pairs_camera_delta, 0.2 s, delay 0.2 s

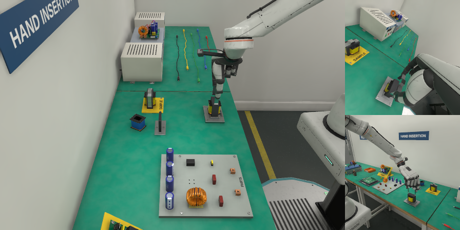R 177 -106 1079, -2 80 60, 1 -60 80, 40, tips 22 25 177, 22 109 178, 9 64 89, -14 61 79, -31 59 72. Camera 690, 1 -80 -60

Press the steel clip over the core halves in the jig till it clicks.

position x=+1 y=+8 z=+7 rotation rx=+0.7 ry=+0.4 rz=-1.4 grip=-16 thumb thumb_x=+4 thumb_y=+41 thumb_z=-10 index index_x=+4 index_y=-40 index_z=-10 middle middle_x=+0 middle_y=+0 middle_z=+0 ring ring_x=+0 ring_y=+0 ring_z=+0 little little_x=+1 little_y=+0 little_z=+1
